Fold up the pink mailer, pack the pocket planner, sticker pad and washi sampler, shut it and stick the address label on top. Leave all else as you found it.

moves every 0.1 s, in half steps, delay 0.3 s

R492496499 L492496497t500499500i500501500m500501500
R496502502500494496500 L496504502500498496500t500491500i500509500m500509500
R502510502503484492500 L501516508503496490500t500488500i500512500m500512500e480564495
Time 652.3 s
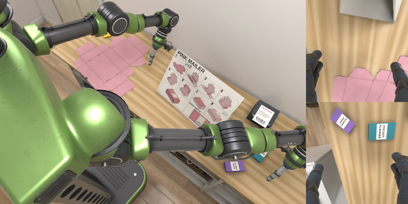C562 R630728297500600500567500574126t500425646i512574647m488574647e557657300 L508744456500600500433500426126t500575645i512426647m488426647e459649421

R504522506505468486500 L507532516505494484500t500489500i500511500m500511500e465592488
R501532508505456480500 L511542521508492476500t500489500i500511500m500511500e459602485
R483540509505450480500 L511546523510490471500t500489500i500511500m500511500e447616479
R455542507505452484500 L509542519514488465500t500489500i500511500m500511500e438628468
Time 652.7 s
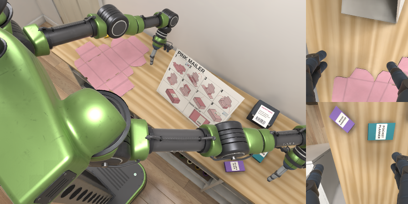C562 R632730298504600502559496581126t500425646i512574647m488574647e555661300 L510747458505600501435504424107t500563646i512439647m488439647e456655421

R426544501505458486500 L503532512518488463500t500489500i500511500m500511500e427636455
R402544498505464486500 L498518504520488463500t500489500i500511500m500511500
R388540493505472482500 L488502493522490463500t500489500i500511500m500511500
R380534492505476478500 L479488483522490463500t500489500i500511500m500511500
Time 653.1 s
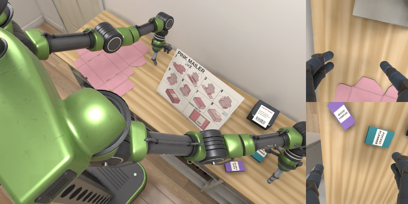C562 R627736299511599506539490592126t500425646i512574647m488574647e541683300 L512754461519598508440518422083t500551646i512451647m488451647e447676416

R376526494508478470500 L468472474524490463500t500489500i500512500m500512500
R374516500510476465500 L456458465524490465500t500488500i500512500m500512500
R369500506513472459500 L445442454524490465500t500488500i500512500m500512500
R363480511517470455500 L433430446526488468500t500487500i500513500m500513500
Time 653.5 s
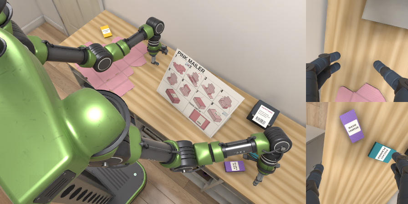C562 R607743298523597513521482596126t500425646i512574647m488574647e518703297 L509753459539589522452541422053t500536646i512466647m488466647e433696405

R361460517519470453500 L430418433526490470500t500497499i500502499m500502499
R362442521521472453500 L433408422524490469500t500490497i500508498m500508498
R378434522521476457500 L441410418522494473500t500495500i500505500m500505500
R400436522518480465500 L451420425518496477500t500493498i500506499m500506499
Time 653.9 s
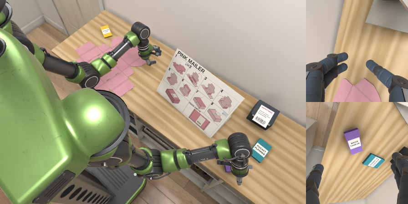C562 R587741300542587526500471596126t500425646i512574647m488574647e486716293 L500742451552577537465558427031t500524646i512476647m488476647e416709390

R433450518514486475500 L465442446511496485500t500485494i500512496m500512496
R463470512 L480466469t500498500i500502500m500502500
L493486486t500494499i500505499m500505499
R496496502 Lt500508504i500495503m500495503
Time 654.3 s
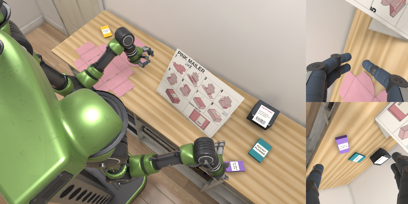C562 R572731304554575538484464592126t500425646i512574647m488574647e461717290 L492730440559567545475568432009t500512642i512486644m488486644e403715378

hold
hold
hold
R496498498
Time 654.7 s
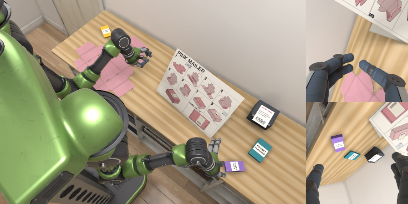C562 R571730305555574540482464592126t500425646i512574647m488574647e458717290 L492729439560566545476569432017t500517645i512483647m488483647e402716377

R496498498 L496498500
R496498498 L496498500
R496498498
L496498498
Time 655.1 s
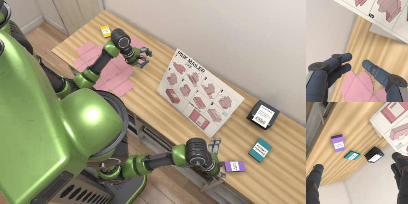C562 R571730304555574540483464592126t500425646i512574647m488574647e458717290 L492729439560566545476569432020t500519645i512482647m488482647e402716377

hold
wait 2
B500501500
B499508501
L498498500 B496521502
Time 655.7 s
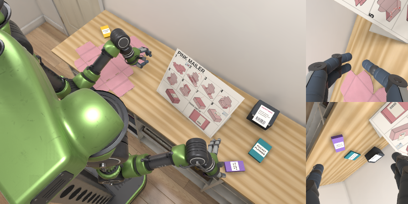C562 R570730304555574540483464592126t500425646i512574647m488574647e458717290 L492728439560566545476569432020t500519645i512482647m488482647e401716377

B493535504
R486492505 B491547506
B490556507
B489562507
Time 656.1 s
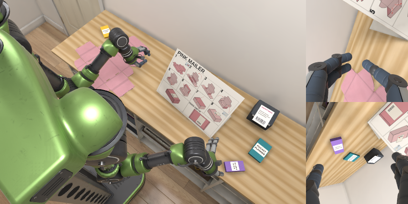C562 R565731308554574540482463591126t500425646i512574647m488574647e451717294 L486728443559566546476569432020t500519645i512482647m488482647e394716381

B489563507
B489560507
B490555507
B492546506
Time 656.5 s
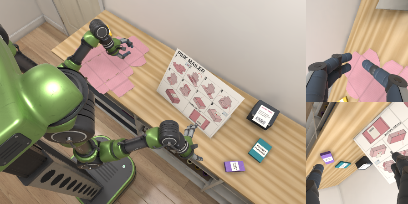C562 R542730326554574541480464591126t500425646i512574647m488574647e430717308 L459728459559566547478569431020t500519645i512482647m488482647e371716394

B494535504
B496522503
B498510501
hold
